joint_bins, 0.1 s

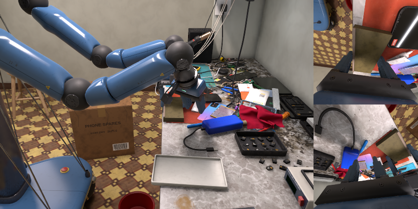R joints 2 48 71 23 -101 -47, 733 -151 83, 28 37 -88, -80 60 0, 41. L joints -16 49 61 20 -104 -69, 665 -28 26, 0 -34 -94, 100 0 0, 74. Torso joints 469. Camera 631 -881 474, -3 88 -47, 100 3 0

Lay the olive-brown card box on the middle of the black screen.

128 128 128 128 128 128 112 128 128 130 128 126 129 193 128
